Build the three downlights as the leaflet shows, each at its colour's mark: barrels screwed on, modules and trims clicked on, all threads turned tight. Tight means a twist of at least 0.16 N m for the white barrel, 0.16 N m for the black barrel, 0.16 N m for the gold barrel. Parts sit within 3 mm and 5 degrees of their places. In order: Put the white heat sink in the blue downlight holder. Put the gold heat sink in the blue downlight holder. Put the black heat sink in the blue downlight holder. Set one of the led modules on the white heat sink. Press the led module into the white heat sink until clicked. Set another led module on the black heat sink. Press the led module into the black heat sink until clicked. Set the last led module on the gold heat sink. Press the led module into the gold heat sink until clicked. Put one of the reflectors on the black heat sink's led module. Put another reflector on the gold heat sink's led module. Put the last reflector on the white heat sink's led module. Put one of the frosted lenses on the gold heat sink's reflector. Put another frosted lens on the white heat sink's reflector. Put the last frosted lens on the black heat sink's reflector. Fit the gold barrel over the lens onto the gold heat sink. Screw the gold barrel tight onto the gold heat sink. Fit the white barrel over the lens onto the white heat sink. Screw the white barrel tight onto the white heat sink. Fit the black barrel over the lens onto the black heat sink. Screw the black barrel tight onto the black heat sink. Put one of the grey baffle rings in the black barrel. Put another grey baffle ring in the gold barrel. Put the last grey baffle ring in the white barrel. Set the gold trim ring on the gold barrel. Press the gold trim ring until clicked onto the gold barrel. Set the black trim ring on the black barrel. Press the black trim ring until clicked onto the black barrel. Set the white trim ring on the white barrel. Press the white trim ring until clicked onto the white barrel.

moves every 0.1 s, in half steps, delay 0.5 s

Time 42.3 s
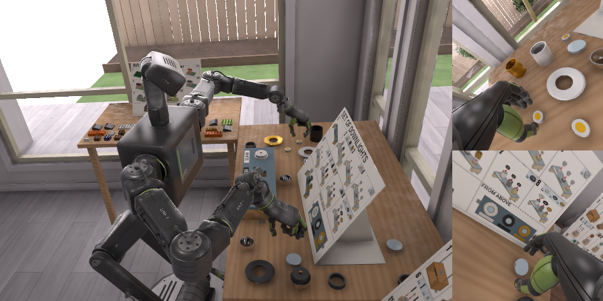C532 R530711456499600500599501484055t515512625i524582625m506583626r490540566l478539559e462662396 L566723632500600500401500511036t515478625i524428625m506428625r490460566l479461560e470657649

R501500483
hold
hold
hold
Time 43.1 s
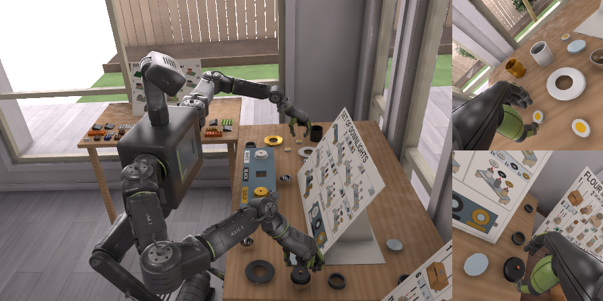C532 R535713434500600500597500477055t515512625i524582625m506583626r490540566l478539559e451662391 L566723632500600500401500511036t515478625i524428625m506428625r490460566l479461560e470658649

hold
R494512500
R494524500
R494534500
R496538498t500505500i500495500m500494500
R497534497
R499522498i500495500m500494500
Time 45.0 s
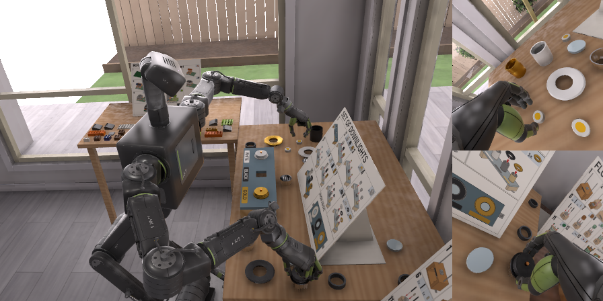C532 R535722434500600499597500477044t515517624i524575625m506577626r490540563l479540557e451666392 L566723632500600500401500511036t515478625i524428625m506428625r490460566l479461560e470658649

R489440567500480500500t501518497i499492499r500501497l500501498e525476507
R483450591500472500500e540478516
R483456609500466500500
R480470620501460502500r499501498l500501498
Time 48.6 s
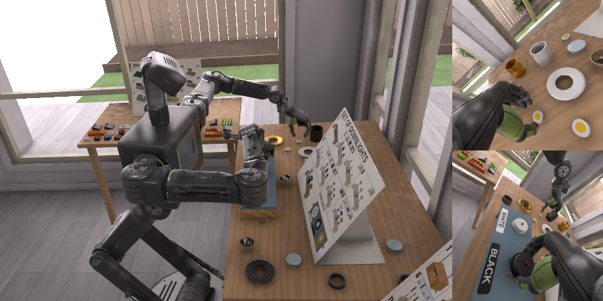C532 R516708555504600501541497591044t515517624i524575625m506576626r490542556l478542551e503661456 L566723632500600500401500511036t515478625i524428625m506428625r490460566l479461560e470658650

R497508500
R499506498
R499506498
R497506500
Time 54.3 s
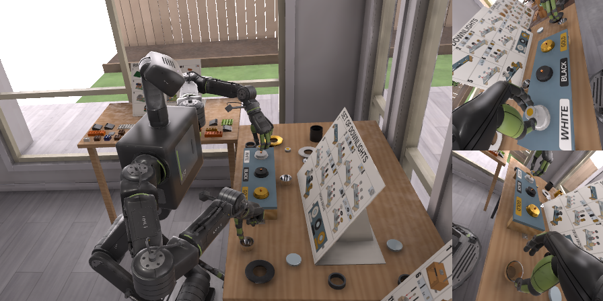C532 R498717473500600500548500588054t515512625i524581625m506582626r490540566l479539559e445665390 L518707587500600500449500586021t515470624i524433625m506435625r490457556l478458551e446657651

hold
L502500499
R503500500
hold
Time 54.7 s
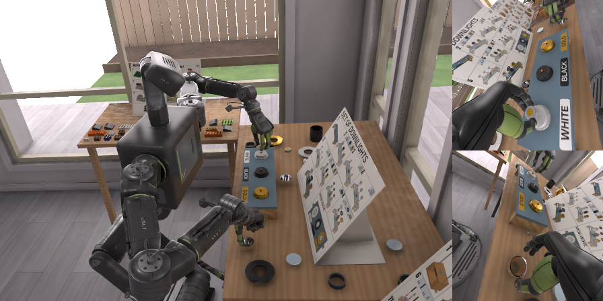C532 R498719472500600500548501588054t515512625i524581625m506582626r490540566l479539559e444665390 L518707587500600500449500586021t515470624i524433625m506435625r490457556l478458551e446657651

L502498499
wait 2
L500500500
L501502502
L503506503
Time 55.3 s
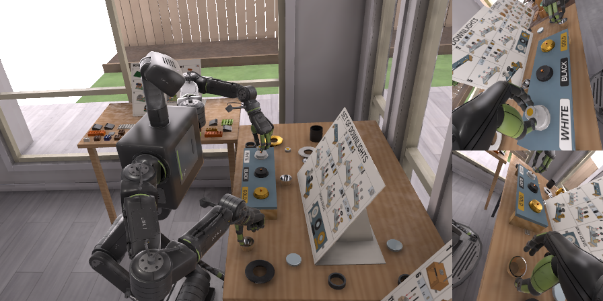C532 R498719472500600500548501588054t515512625i524581625m506582626r490540566l479539559e445665390 L518707587500600500449500586021t515470624i524433625m506435625r490457556l478458551e446657651

L501506502
L499506498
L499506498
L502506499
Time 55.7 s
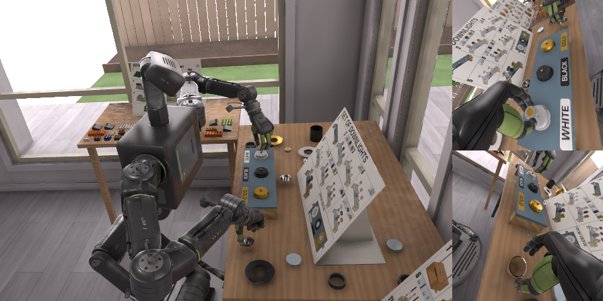C532 R498719472500600500548501588054t515512625i524581625m506582626r490540566l479539559e445665390 L519708587500600500449500586021t515470624i524433625m506435625r490457556l478458551e446657651

L502506499
L499504498t501495499i499504499m500503499
L499502498t501500500i500501500m500501500
Lt500502500i500498500m500498500
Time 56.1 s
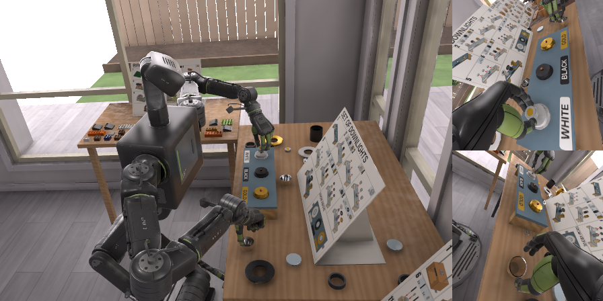C532 R498719472500600500548501588054t515512625i524581625m506582626r490540566l479539559e445665390 L519709587500600500449500586021t515470624i524433625m506435625r490457556l478458551e446657651

Lt500504500i500496500m500495500
L500500500i500496500m500496500
Li500498500
Lt500502500m500499500r500501502l500500503
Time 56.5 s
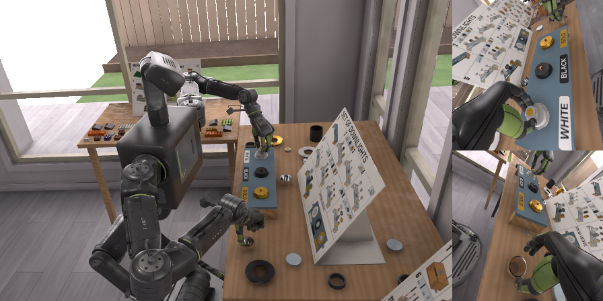C532 R498719472500600500548501588054t515512625i524581625m506582626r490540566l479539559e445665390 L519711587500600500448500586022t515471624i524433625m506435625r490457556l478458551e446657651

Lt500502500m500499500r500502506l501502505
Lt500502500r500502504l500501503
Lr500502506l501502505
Lm500499500r500501505
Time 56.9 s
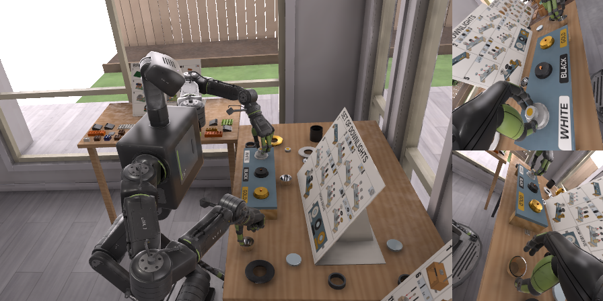C532 R498719472500600500548501588054t515512625i524581625m506582626r490540566l479539559e445665390 L519711587500600500449500586030t515474624i524429625m506431625r490457556l478458551e447657651

hold
Ll500500502
L499490498r500500501
L499478498
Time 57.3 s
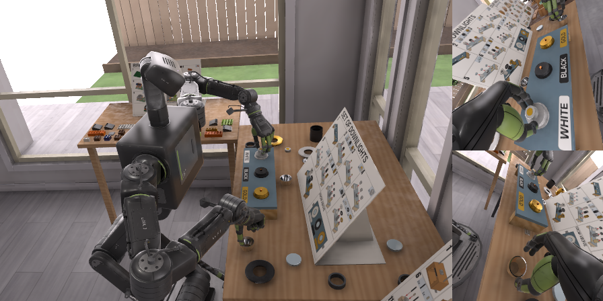C532 R498719472500600500548501588054t515512625i524581625m506582626r490540566l479539559e445665390 L519711587500600500448500586032t515476624i524429625m506430625r490459561l478460556e447657651

L494474505e489508499
L486480517
L483492523
L487506519
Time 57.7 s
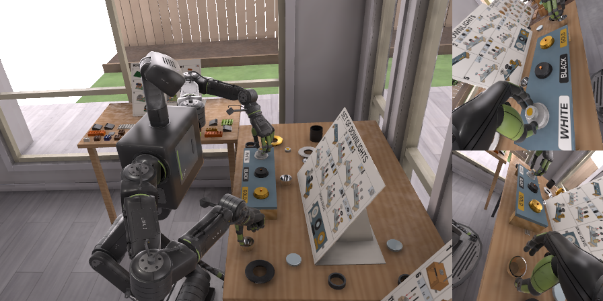C532 R498719472500600500548501588054t515512625i524581625m506582626r490540566l479539559e445665390 L519710587500600500449500586033t515476624i524429625m506429625r490460565l479461559e446657651

L492516509
L497518503
L500518500
L501524502m500499501
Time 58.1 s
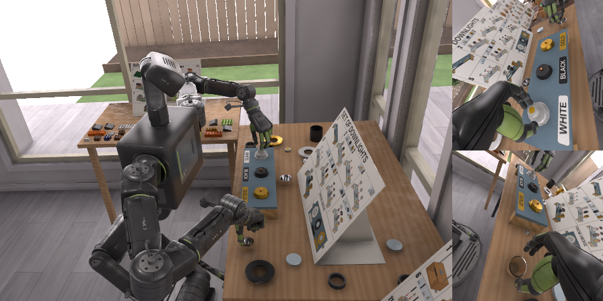C532 R498719472500600500548501588054t515512625i524581625m506582626r490540566l479539559e445665390 L516707590500600500448500586033t515476624i524429625m506429625r490460566l478461560e442658650

L500524503
Li500499501m501498502
hold
Li500498502
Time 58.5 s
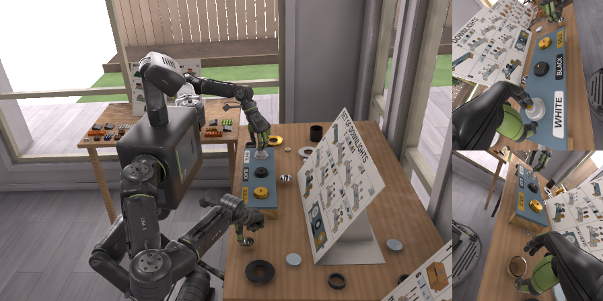C532 R498719472500600500548500588054t515512625i524581625m506582626r490540566l479539559e445665390 L516709591501600499448501586031t515476624i524430625m506430624r490460566l478461560e440657650

Lm501497502
L498510504t500504501i500493502m501493502
L498496504i500492501m500492502
L509490508503498503500t500501500i500495500m500495501
L526488515501496502500m500499500
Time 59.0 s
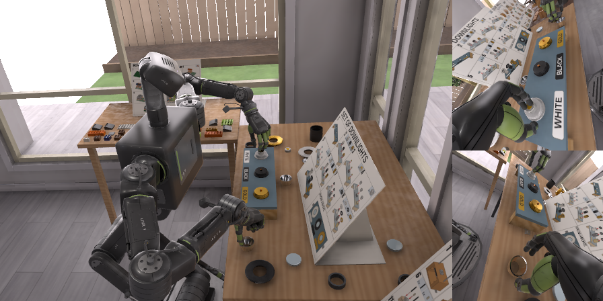C532 R498719472500600500548500588054t515512625i524581625m506582626r490540566l479539559e445665390 L516710591502600498448502586031t515476624i524431625m506431625r490460566l478461560e439658650

L546500529503484500500t500501500m500501499
L566518543503466500500i500501500m500502499e531498505
L582534556500450500500t500497500i500503500m500504499e534500505
L590540562500438500500t501491499i500505499m499505499r500500498l500500498e541500504
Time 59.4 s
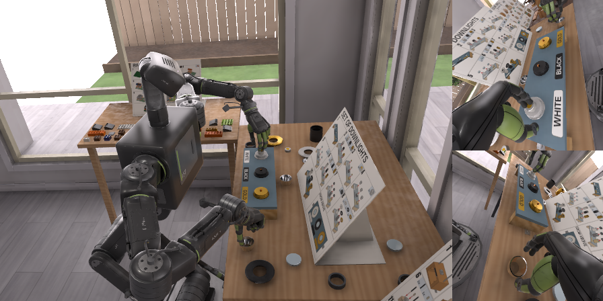C532 R498719472500600500548501588054t515512625i524581625m506582626r490540566l479539559e445666390 L516709593500600499448501585040t515479625i524424626m507424627r490460566l478461560e440657650

L592544563502438499500t500497499i500502499m500502499r500500501l501500500
L585542559502446499500t500502500r500500501
L570534548502460499500i500499500m500499500l500500501
L550522533500478497500
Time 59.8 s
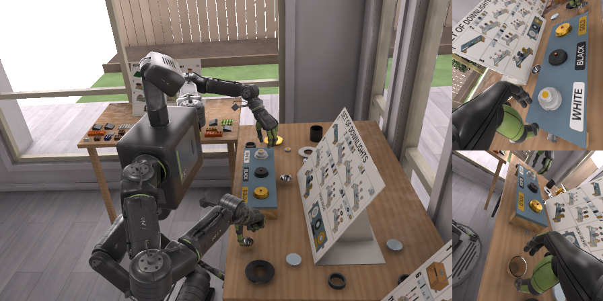C532 R498719472500600500548500588054t515512625i524581625m506582626r490540566l479539559e445665390 L529712602500600500430500572038t515479625i524426626m507426626r490460566l478461560e446657651

R499498498 L528512518
L511504506502498499500
hold
hold
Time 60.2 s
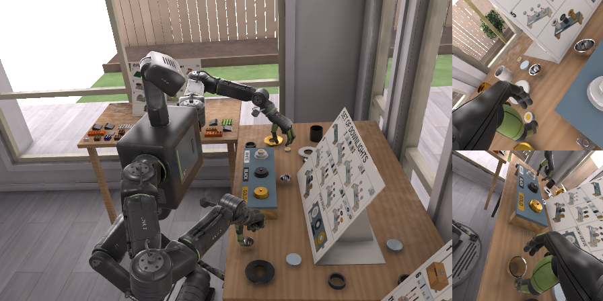C532 R498719472500600500548501588054t515512625i524581625m506582626r490540566l479539559e445665390 L547721614499600500408499540034t515477624i524428625m507429625r490460566l479461560e457657651

hold
hold
L499516498
L497534500t500495500i500504500m500504500
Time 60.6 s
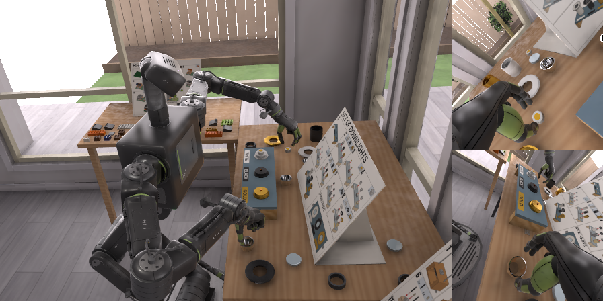C532 R498719472500600500548501588054t515512625i524581625m506582626r490540566l479539559e445665390 L551724617500600500407500537035t515478624i524428625m506428625r490460566l478461560e460657651

L498538501
L500530500t500495500m500504500
L500516497t500496500i500504500m500504500
Lt500496500m500504500
Lt500501500i500501500m500504500
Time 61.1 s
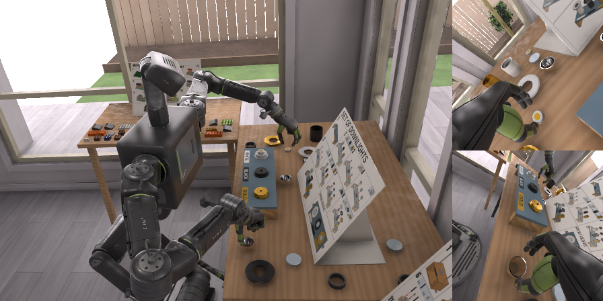C532 R498719472500600500548501588054t515512625i524581625m506582626r490540566l479539559e445665390 L551726617500600500407500537035t515478624i524428625m506428625r490460566l478461560e461657651

Lt500500499m500499500
Lt500494499i500502500m500501500r500500499l501500499
Lt501489497i499504499m500503498r500500497l501500497
Lt501490498
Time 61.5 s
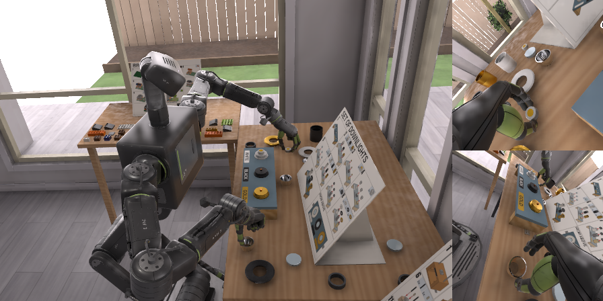C532 R498719472500600500548501588054t515512625i524581625m506582626r490540566l479539559e445665390 L551732617500600500407500537024t515473624i524433625m506434625r490460566l478461560e462657651

L499486498i499505499m500505498r500500497l501500497
L497470497m500504499r500500497l501500497
L495448491500506500500
L490434482500512500500r500500497l500500498
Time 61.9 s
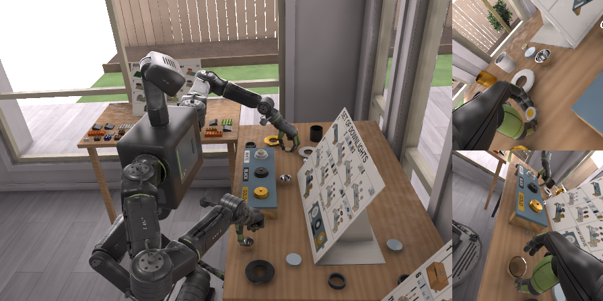C532 R498719472500600500548501588054t515512625i524581625m506582626r490540566l479539559e445665390 L551732617500600500407500537023t515472624i524433625m506435625r490460566l479461559e462657651

L481432466500522500500r500500497l500500498
L471436451500530500500e486508502
L461444431500542500500t501491498i500506499r500499498l500499498
L454452416500550500500t501490497i499506498m500504498r500499498
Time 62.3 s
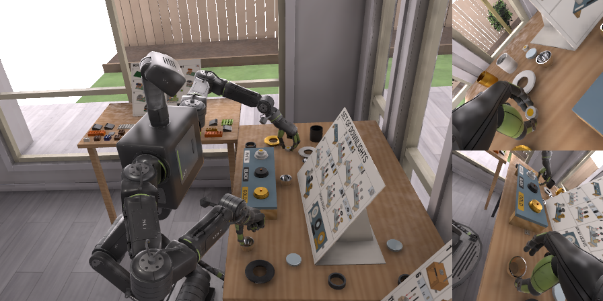C532 R498719472500600500548501588054t515512625i524581625m506582626r490540566l479539559e445665390 L550728617500600500407500537022t515471624i523433625m506435625r490460562l479461555e460656651

L448462403500558500500t501488497i499507498m500505498
L443470394500566500500r499499499l500499499
L440478388500568503500
L440484388500566503500r499499499l500499499
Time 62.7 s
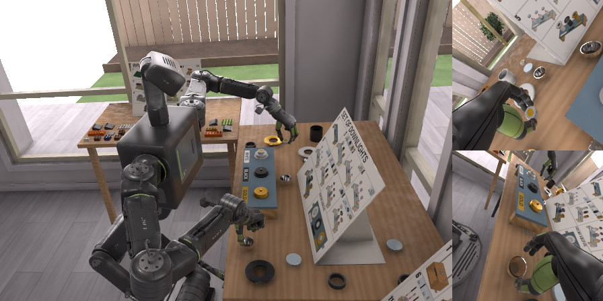C532 R498719472500600500548501588054t515512625i524581625m506582626r490540566l479539559e445665390 L546714609500600500415500553022t515471624i524433625m506435625r490460559l479461553e457657651

L439488386498562501500
L440492391498556501500
L446498401500544500500r500498499
L455502417500530500500
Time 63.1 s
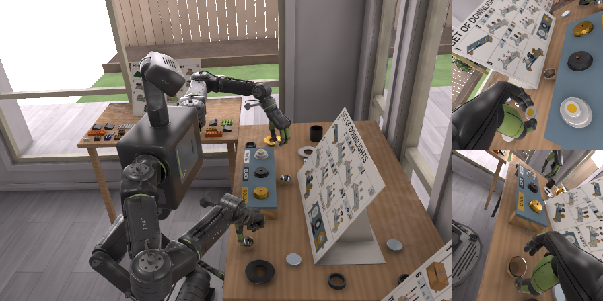C532 R498719472500600500548501588054t515512625i524581625m506582626r490540566l479539559e445665390 L535706588501600501447500585021t515471624i524434625m506436624r490459557l479459552e463657651

L470510447498516501500
L484518472
hold
L497504497
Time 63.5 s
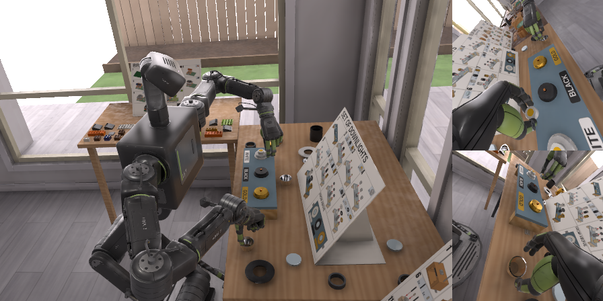C532 R498719472500600500548501588054t515512625i524581625m506582626r490540566l479539559e445665390 L522704564500600500488500599021t515471624i524434625m506436624r490458556l478458551e478657647

hold
hold
hold
L498500504
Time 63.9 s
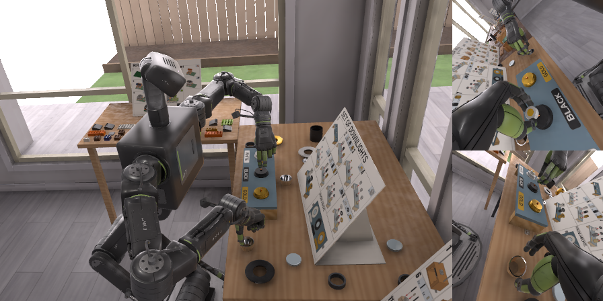C532 R498719472500600500548501588054t515512625i524581625m506582626r490540566l479539559e445665390 L516707554500600500499500600021t515470624i524434625m506436624r490457556l478458551e485658645

L498504507
L498506504
L500506500
L500506500
L500506500
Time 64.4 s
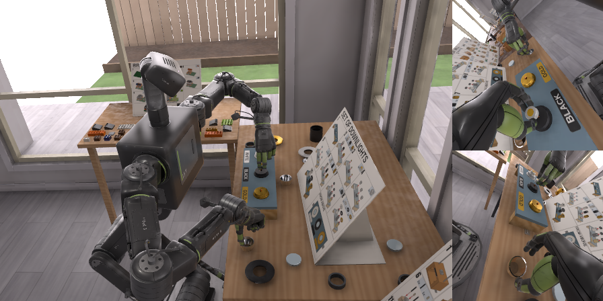C532 R498719472500600500548501588054t515512625i524581625m506582626r490540566l479539559e445665390 L516707554500600500498500600021t515471624i524434625m506436624r490457556l478458551e484658645

L500506500
L499506498t501492498i499505499m500503500
Lt500497500i500502500m500501500
Lt500501500i500499500m500499500
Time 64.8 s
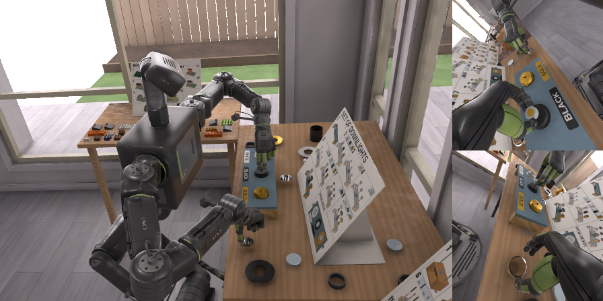C532 R498719472500600500548501588054t515512625i524581625m506582626r490540566l479539559e445665390 L516709555500600500498500600021t515471624i524434625m506436624r490457556l478458551e484658645

Lt500503500i500497500m500497499
Lt500504500i500496500m500496500
L500500500m500497500
Lt500503500i500499500m500498500r500502502l500501502
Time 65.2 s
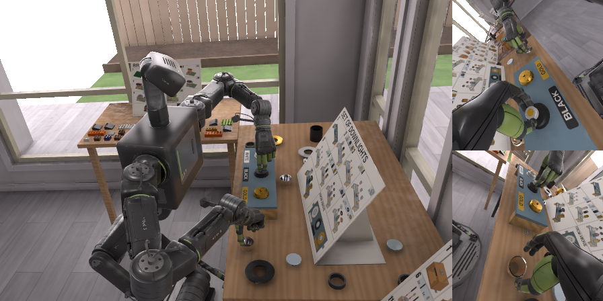C532 R498719472500600500548501588054t515512625i524581625m506582626r490540566l479539559e445665390 L516711555500600500498500600021t515471624i524433625m506435625r490457556l478458551e484658645

Lm500498500r500501504l500501503
L497498500r500502507l501502506
Lt500501500l500500504
Lr500500504l500500502
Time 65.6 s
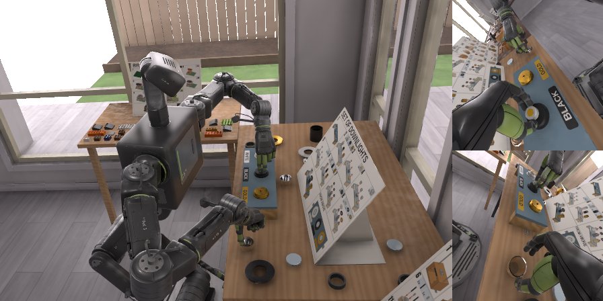C532 R498719472500600500548501588054t515512625i524581625m506582626r490540566l479539559e445665390 L516711555500600500498500600028t515474624i524430625m506432625r490457556l478458551e484658645

Lr500500502l500500502
Lr500500502
L500496500
L498486501r500500502l500500501
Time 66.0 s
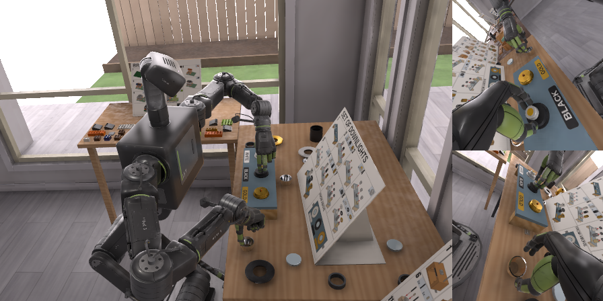C532 R498719472500600500548501588054t515512625i524581625m506582626r490540566l479539559e445665390 L516711555500600500498500600032t515476624i524429625m506430625r490459561l478460555e484658645

L498474504r500501501
L497474515r500501501l501500501
L497484527
L495502525
L497514518l500501501
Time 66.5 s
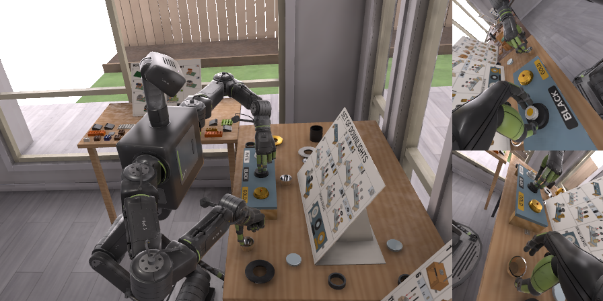C532 R498719472500600500548501588054t515512625i524581625m506582626r490540566l479539559e445665390 L516710555500600500498500600032t515477624i524429625m506430625r490459565l478460558e484658645

L499518508
L500518503
L500522500i500499500m500499501
L500524500
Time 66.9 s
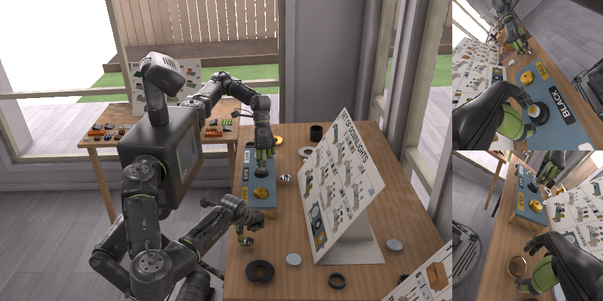C532 R498719472500600500548501588054t515512625i524581625m506582626r490540566l479539559e445665390 L516706559500600500498500600032t515477624i524429625m506430625r490460566l479460559e479658647

L501522502
Li500497501m500497501
Li500496502m500496502
hold
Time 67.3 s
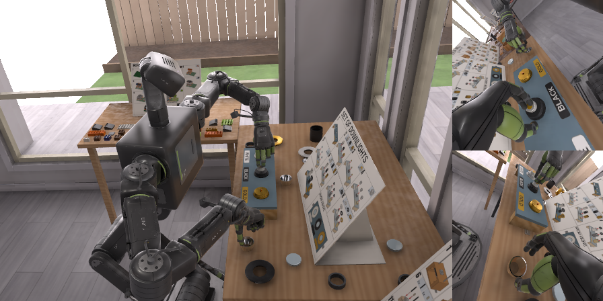C532 R498719472500600500548500588054t515512625i524581625m506582626r490540566l479539559e445665390 L516709560500600499498501600031t515477624i524431625m506431624r490460566l478461560e477657648

L501514504t500503500i500493502m500493502
L501502504i500492502m500492502
L505490506t500501500i500493502m500494502
L522488513503498500500m501496501
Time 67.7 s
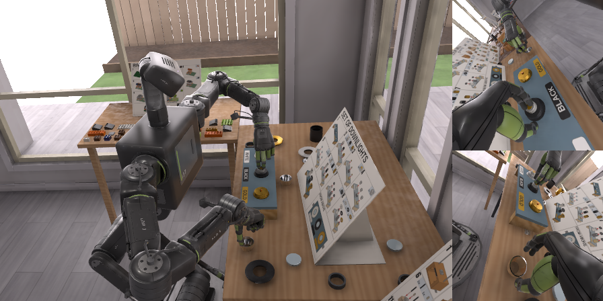C532 R498719472500600500548500588054t515512625i524581625m506582626r490540566l479539559e445665390 L516710560500600498498502600031t515477624i524431624m506431624r490460566l478461560e477658648

L543492526503494500500t500501500i500499499m500500499
L571500542502488499500i500502499m500502499
L591508556500482500500t500499500i500504499m500504499
L606514564500476500500
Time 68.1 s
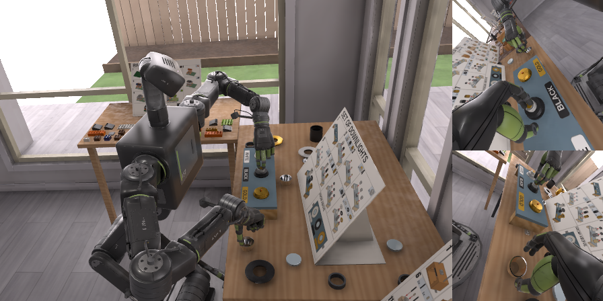C532 R498719472500600500548501588054t515512625i524581625m506582626r490540566l479539559e445665390 L516709561500600499498501600040t515479624i524425626m506425626r490460566l478461560e477658648

L609518567499472498500
L606518567497468500500i500501500
L602518566497466500500
L603518567497466500500e532502488
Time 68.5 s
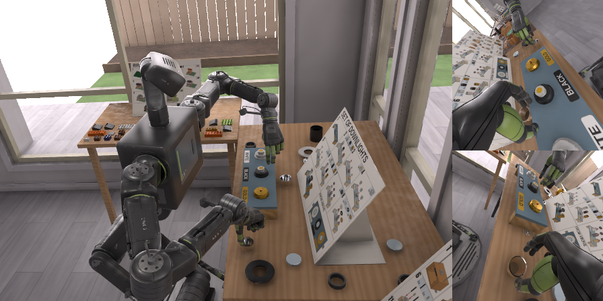C532 R498719472500600500548500588054t515512625i524581625m506582626r490540566l479539559e445665390 L531709570500600500489500599039t515480624i524426626m506426625r490460566l478461560e479658647

L606518564497464500500e542500482
Re502496499 L614518544496464498500e559502470
L619522519497466500500
L619518482500468500500
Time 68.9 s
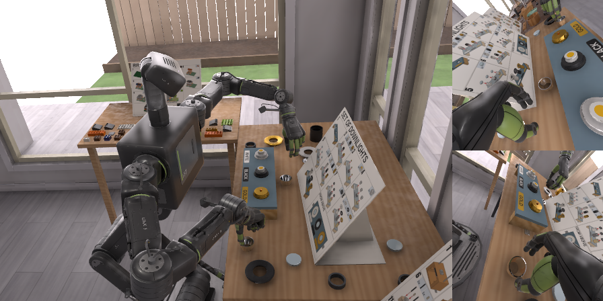C532 R498719472500600500548501588054t515512625i524581625m506582626r490540566l479539559e445665390 L554714584499600498467502594035t515478624i524428626m507428625r490460566l478461560e484659645

L612516449500470500500
L598512426500474500500
L581508419502480499500e573502426
L557504432502488499500e554498437
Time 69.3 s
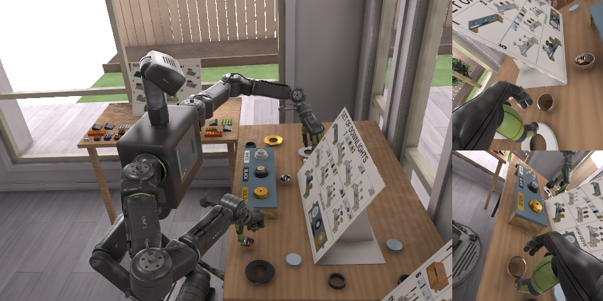C532 R498719473499600500548501588054t515512625i524581625m506582626r490540566l479539559e445665390 L578719595499600495444504583035t515478624i524428626m507428625r490460566l478461560e497660639

L536500450500494497500
L516500473
hold
hold
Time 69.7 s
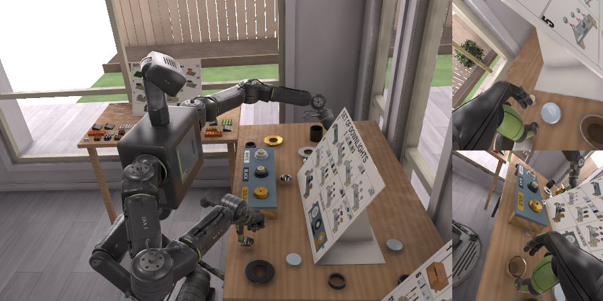C532 R498719472500600500548501588054t515512625i524581625m506582626r490540566l479539559e445665390 L600723582498600494430503571035t515478624i524428626m507428625r490460566l478461560e514662624

L497496500
hold
hold
hold
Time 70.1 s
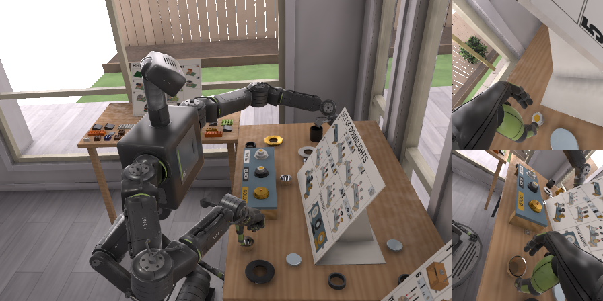C532 R498719472500600500548501588054t515512625i524581625m506582626r490540566l479539559e445664390 L605723575499600495428503569035t515478624i524428626m507428625r490460566l478461560e519662618

L497496500
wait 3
L498516501
L497536503t500496500i500505500m500505500
L497542503
L498534501t500496500i500506500m500505500
L499518498t500496500i500506500m500505500
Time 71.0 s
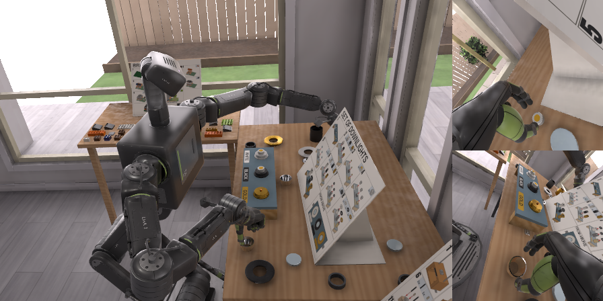C532 R498719472500600500548501588054t515512625i524581625m506582626r490540566l479539559e445665390 L605723576500600495428504570035t515478624i524428626m507428625r490460566l478461560e519662618

Lt500496500i500506500m500505500
Lt500501500i500506500m500505500
Lt500497499i500502499m500501499
Lt501491498i499503498m500502498r500499498l500499498
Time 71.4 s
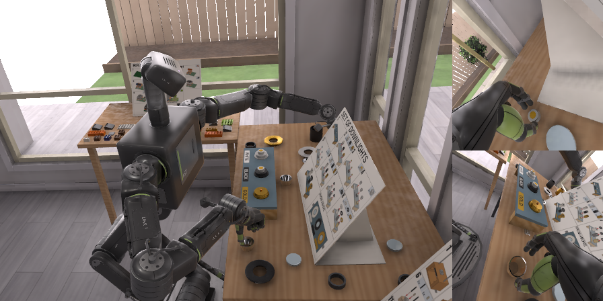C532 R498719472500600500548501588054t515512625i524581625m506582626r490540566l479539559e445665390 L605730576500600494428503569028t515475624i524432626m507432625r490460566l478461560e519666617

Lt502485496i499504498m499503498r500500497l501500497
L497496500i499505498m499505498r500500497l501499497
L497484500t501487497i499506498r500500497l501499497
L496470501i499507498r500500497
